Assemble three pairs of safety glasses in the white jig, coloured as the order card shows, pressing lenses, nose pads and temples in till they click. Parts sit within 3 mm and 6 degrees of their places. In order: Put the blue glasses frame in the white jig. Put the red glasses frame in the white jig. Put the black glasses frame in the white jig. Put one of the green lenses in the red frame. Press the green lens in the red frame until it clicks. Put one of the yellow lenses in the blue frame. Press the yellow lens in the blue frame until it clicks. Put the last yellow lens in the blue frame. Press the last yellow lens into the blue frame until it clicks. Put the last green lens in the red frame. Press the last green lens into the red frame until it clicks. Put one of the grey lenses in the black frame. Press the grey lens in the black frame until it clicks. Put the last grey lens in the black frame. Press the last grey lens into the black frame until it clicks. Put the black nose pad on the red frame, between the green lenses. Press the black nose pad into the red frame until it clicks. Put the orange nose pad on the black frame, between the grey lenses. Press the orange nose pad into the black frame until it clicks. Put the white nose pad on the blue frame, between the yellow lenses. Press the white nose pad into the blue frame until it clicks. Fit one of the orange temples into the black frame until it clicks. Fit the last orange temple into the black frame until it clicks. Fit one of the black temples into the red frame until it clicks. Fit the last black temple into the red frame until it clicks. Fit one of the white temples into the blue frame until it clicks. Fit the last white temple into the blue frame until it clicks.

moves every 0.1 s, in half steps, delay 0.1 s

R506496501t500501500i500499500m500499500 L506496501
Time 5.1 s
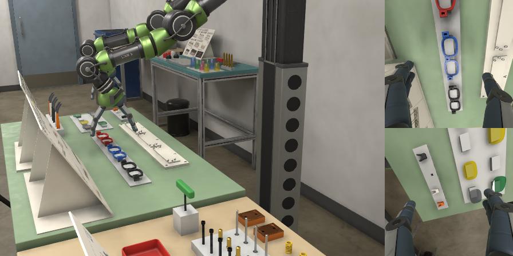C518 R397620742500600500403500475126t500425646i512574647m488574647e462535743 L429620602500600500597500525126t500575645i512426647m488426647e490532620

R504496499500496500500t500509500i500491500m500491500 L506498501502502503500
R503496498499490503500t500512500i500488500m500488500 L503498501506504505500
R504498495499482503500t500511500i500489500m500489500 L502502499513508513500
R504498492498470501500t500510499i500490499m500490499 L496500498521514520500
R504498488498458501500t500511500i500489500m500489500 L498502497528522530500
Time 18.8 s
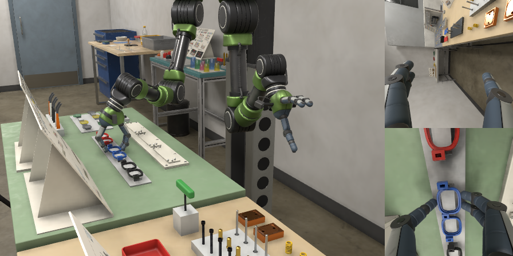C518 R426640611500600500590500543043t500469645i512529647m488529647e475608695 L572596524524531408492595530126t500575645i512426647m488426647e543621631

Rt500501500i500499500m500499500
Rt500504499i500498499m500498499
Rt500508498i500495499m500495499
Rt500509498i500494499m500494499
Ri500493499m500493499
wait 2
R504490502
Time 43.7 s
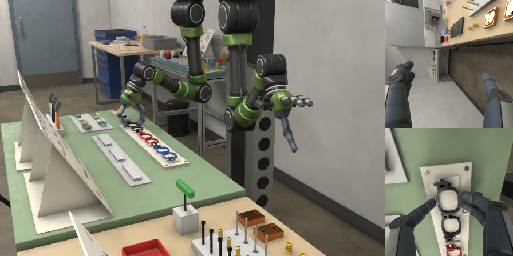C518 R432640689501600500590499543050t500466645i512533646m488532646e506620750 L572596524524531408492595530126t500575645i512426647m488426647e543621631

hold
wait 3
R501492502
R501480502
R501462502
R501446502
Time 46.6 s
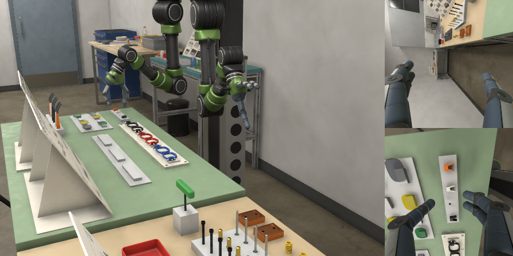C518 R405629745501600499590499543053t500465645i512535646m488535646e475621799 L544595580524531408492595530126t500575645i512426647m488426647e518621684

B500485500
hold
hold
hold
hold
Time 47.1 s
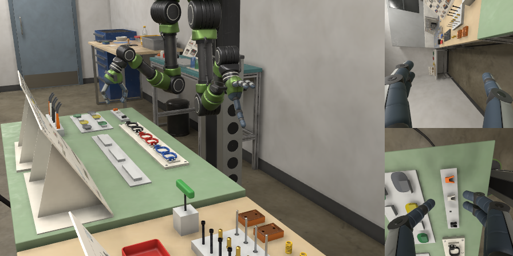C518 R404629749501600500590499543053t500465645i512535646m488535646e472621806 L543596584524531408492595530126t500575645i512426647m488426647e515621691

hold
hold
hold
hold
hold
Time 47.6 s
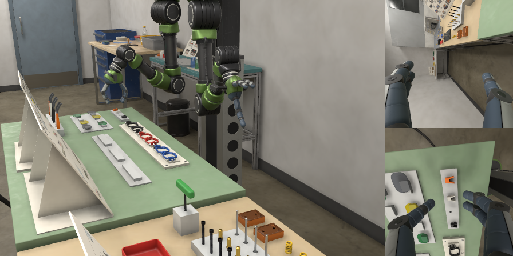C518 R404629750501600500590499543053t500465645i512535646m488535646e472621806 L543596585524531408492595530126t500575645i512426647m488426647e515621691

R490500492500502500500t500501500i500499500m500499500
R474502484500504500500t500505500i500496500m500496500
R450506469500506500500t500501500i500499500m500499500
R426508456500508500500t500504500i500496500m500496500
R406510448498512501500t500499500i500501500m500501500
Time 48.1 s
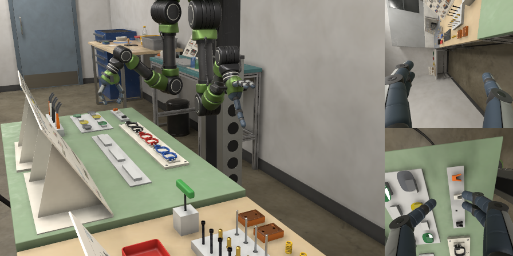C518 R397630745501600500592499540048t500467645i512532646m488532646e466621800 L543596585524531408492595530126t500575645i512426647m488426647e515621691

R393510450499514503500i500501500m500501500
R385512456499514503500i500501500
R380512463499514503500
R381512472499512503500
R392510480499512503500
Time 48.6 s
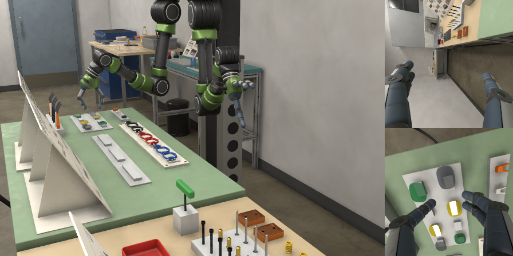C518 R373633735501600500595499531049t500466645i512533646m488533646e449619787 L543596584524531408492595530126t500575645i512426647m488426647e515621691

R413508487499510503500
R437504493
R464502498
hold
hold
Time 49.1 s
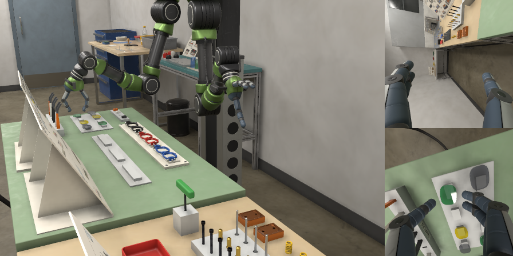C518 R360634733500600500596500527050t500466645i512533646m488533646e441616782 L543596585524531408492595530126t500575645i512426647m488426647e515621691

hold
R501498502500502500500
hold
hold
hold
R502500503
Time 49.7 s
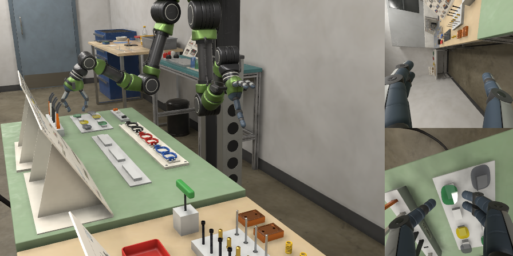C518 R359634733500600500597500526050t500466645i512533646m488533646e440616782 L543596585524531408492595530126t500575645i512426647m488426647e515621691

hold
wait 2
R502506503
R502514503500502500500
R504524502
R504530502500504500500
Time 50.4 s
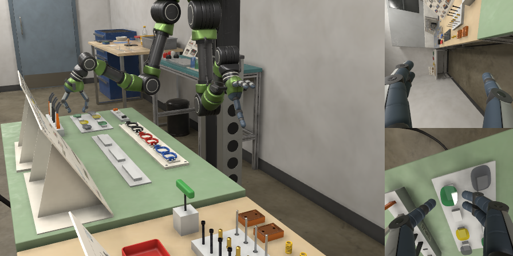C518 R360636733500600500597500525050t500466645i512533646m488533646e441616783 L543596585524531408492595530126t500575645i512426647m488426647e515621691

R502530503
R502524503
hold
hold
hold
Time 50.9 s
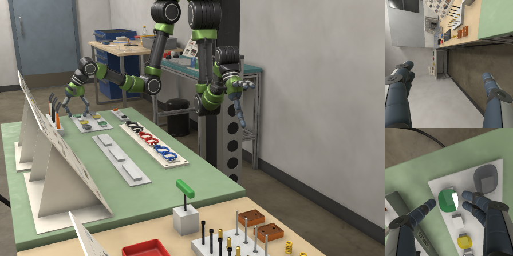C518 R360641733500600500597500524050t500466645i512533646m488533646e443617784 L543596585524531408492595530126t500575645i512426647m488426647e515621691

R501500502t500503500i500496500m500496500
Rt500504500m500495500
Ri500495500
Rt500504500i500495500m500495500
Rt500504500i500495500m500495500
Rt500504500i500496500m500495500
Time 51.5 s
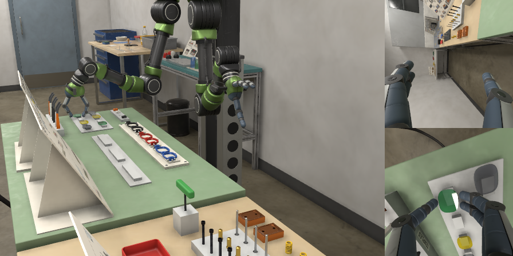C518 R360641733500600500597500524039t500471645i512527646m488527646e443617784 L543596585524531408492595530126t500575645i512426647m488426647e515621691

Rt500504500i500496500m500495500
Rt500499500i500496500m500495500
Rt500501500i500499500m500499500
Rt500505499i500497499m500497499
Rt500510497i500496498m500496498
Ri500495498m500495498
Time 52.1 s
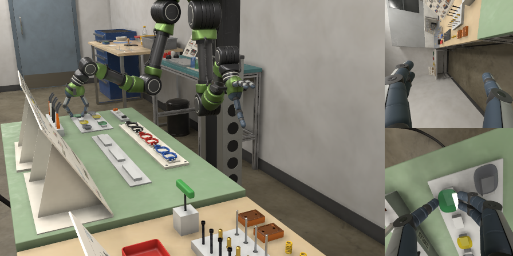C518 R360641733500600500597500524034t500473645i512524646m488524647e443617784 L543596585524531408492595530126t500575645i512426647m488426647e515621691

Rt500509498i500494499m500493498
Rt500507499i500493499
hold
hold
R504490499
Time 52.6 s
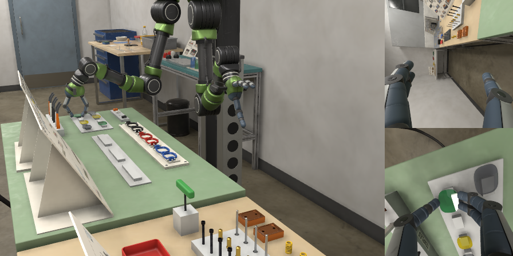C518 R360641733500600500597500524033t500474645i512524646m488524646e443617784 L543596585524531408492595530126t500575645i512426647m488426647e515621691

R509480496
R522468480500498500500
R540460463500496500500
R561460441500496500500
R576464423500496500500
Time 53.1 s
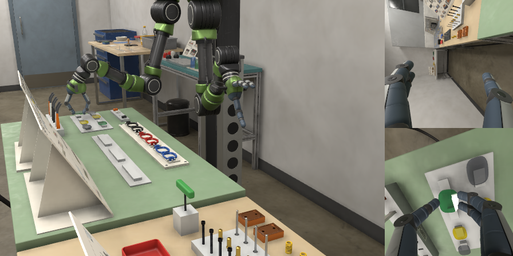C518 R366635728500600500597500525033t500474645i512524646m488524646e443616781 L543596585524531408492595530126t500575645i512426647m488426647e515621691

R588472413500494500500
R592478408
R594482407499494498500
R594484407499494498500
R594486407
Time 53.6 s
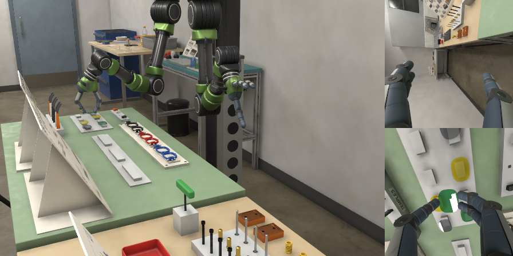C518 R384630708500600500596500529033t500474645i512524646m488524646e447615774 L543596584524531408492595530126t500575645i512426647m488426647e515621691

R595488405500494500500
R595490405
R595492405500494500500
R595492408499494498500
R594494407499494498500
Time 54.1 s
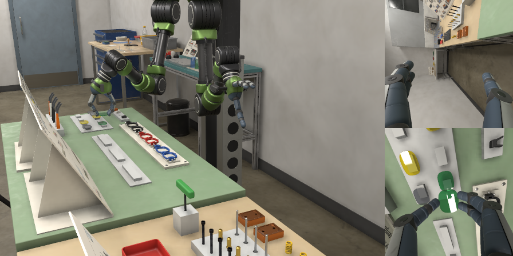C518 R402628690499600501595500532033t500474645i512524646m488524646e450613766 L543596584524531408492595530126t500575645i512426647m488426647e515621691

R595494405499494498500
R595496405
R596496407497494499500
R595498408
R595498408497494499500
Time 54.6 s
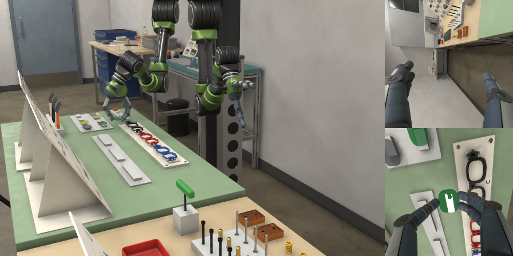C518 R424628668500600500593500537033t500474645i512524646m488524646e457607752 L543596584524531408492595530126t500575645i512426647m488426647e515621691

R595500405500494500500
R595502405500494500500
R595504405
R595506408497496499500
R593510409497494499500
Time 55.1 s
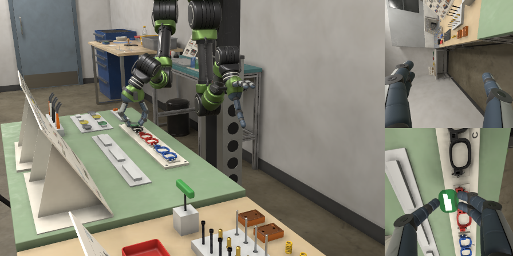C518 R444629647500600501592500540033t500474645i512524646m488524646e464597737 L543596584524531408492595530126t500575645i512426647m488426647e515621691

R584520418
R572530431499494498500
R550532453
R532528473
R514518488
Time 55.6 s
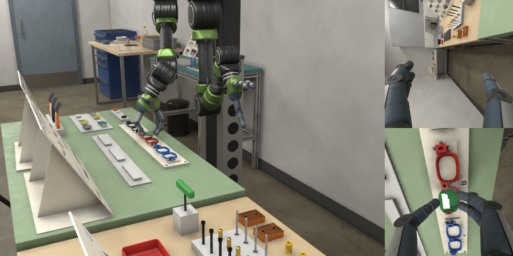C518 R458635633500600501590499543033t500474645i512524646m488524646e470586727 L543596584524531408492595530126t500575645i512426647m488426647e515621691

R506508498
hold
hold
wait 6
R501502502
R501506502501500502500
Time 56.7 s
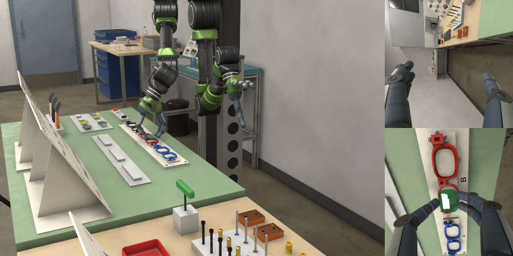C518 R459636633500600500590499543033t500474645i512524646m488524646e470586727 L543596584524531408492595530126t500575645i512426647m488426647e515621691

R501510504
R501508504t500506498i500495498m500495499
R501506504t500502500i500498500m500498500
Rt500499500i500501500m500501500
Rt500498500i500502500m500502500
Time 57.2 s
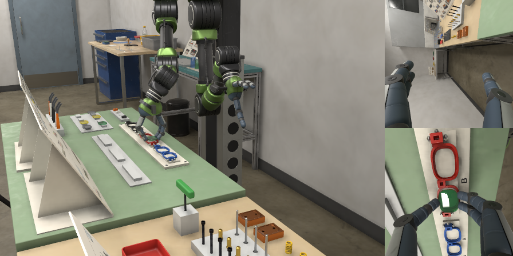C518 R459638633500600501590500543034t500473645i512524647m488524647e470586727 L543596584524531408492595530126t500575645i512426647m488426647e515621691

Rt500497500i500503500m500503500
Rt500496500i500504500m500504500
Ri500505500m500505500
hold
hold
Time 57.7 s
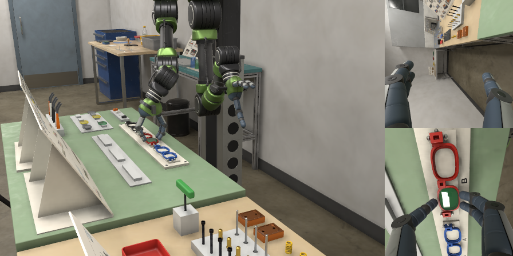C518 R459638633500600501590500543043t500469645i512529647m488529647e470586727 L543596584524531408492595530126t500575645i512426647m488426647e515621691

Rt500499500
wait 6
R507494507
R514490510
R529490517
R539492522
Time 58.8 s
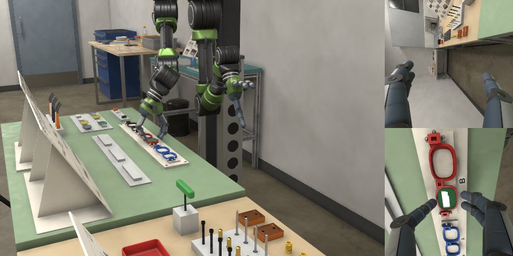C518 R460637634500600501590500543046t500468645i512531647m488531647e471586727 L543596584524531408492595530126t500575645i512426647m488426647e515621691

R537504523
R529512517
R516522509
R506526505499498498500
R503532505
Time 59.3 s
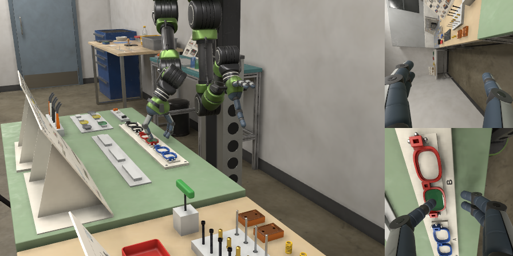C518 R465637636499600500590501543047t500467645i512531647m488531647e473589730 L543595585524531408492595530126t500575645i512426647m488426647e515621691

R503534505t500501501
hold
Rt500501502
hold
hold
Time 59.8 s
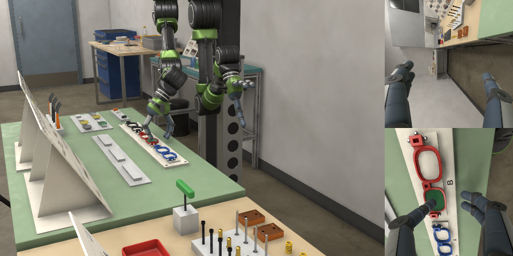C518 R465638636497600498590504543046t500468644i512531647m488531647e474589730 L543596585524531408492595530126t500575645i512426647m488426647e515621691

R506522505t500501503
R505512507t500499503i500502500m500502500
R500496510t500498502
R491478518i500502500
R470462538504500495500
R452450557
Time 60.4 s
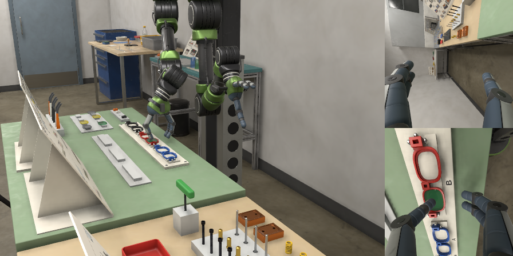C518 R465636638499600500590501544050t500466647i512532647m488532647e473592732 L543596584524531408492595530126t500575645i512426647m488426647e515621691

R433456580t500500499
R423466592
R416478597
R414484598
R414488601
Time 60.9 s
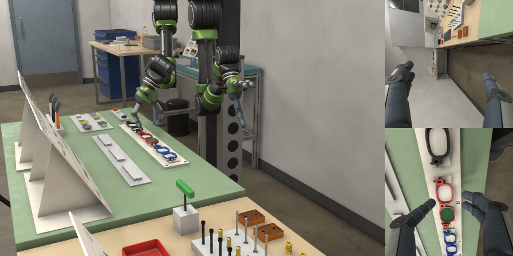C518 R450629654500600499590500543050t500466646i512533647m488533647e465603745 L543596585524531408492595530126t500575645i512426647m488426647e515621691

R412490602
R412494602
R412494602
R412496602
R414496601
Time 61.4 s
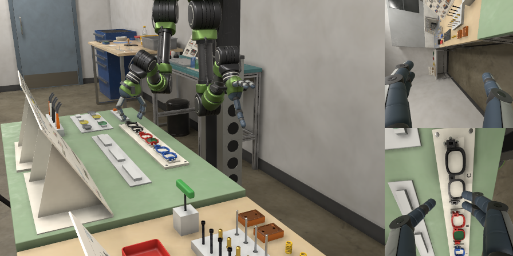C518 R433627673500600500590500543050t500466646i512533647m488533647e460610757 L543596585524531408492595530126t500575645i512426647m488426647e515621691

R414498601
R414500601
R413502603
R413504603
R414504601
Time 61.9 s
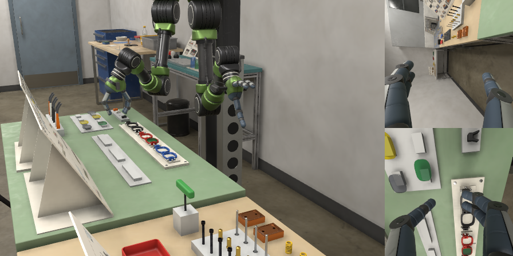C518 R414627694500600500590500543050t500466646i512533647m488533647e456616771 L543596584524531408492595530126t500575645i512426647m488426647e515621691

R414506601
R414510601
R415514599
R419520594
R425524585
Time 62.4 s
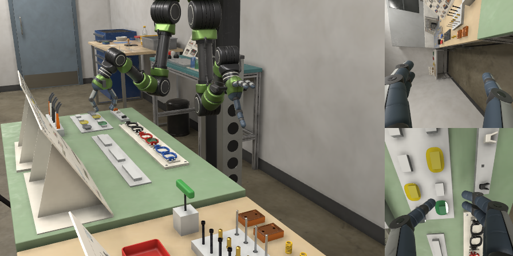C518 R396629714500600500590500543050t500466646i512533647m488533647e454618782 L543596584524531408492595530126t500575645i512426647m488426647e515621691

R444526567
R462522548
R479514526
hold
hold
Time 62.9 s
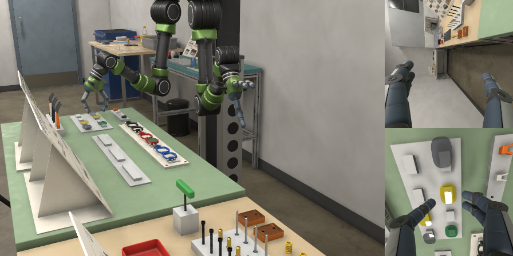C518 R384634727500600500590500543050t500466646i512533647m488533647e454619788 L543596585524531408492595530126t500575645i512426647m488426647e515621691

hold
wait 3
R502506503
R501514502
R503526501
R503532501
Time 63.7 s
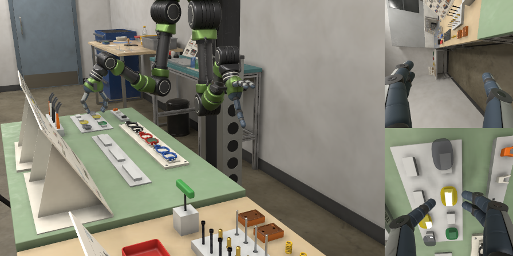C518 R384635728500600500590500543050t500466646i512533647m488533647e454620788 L543596585524531408492595530126t500575645i512426647m488426647e515621691

R503530501
R501522502
hold
R501506504
hold
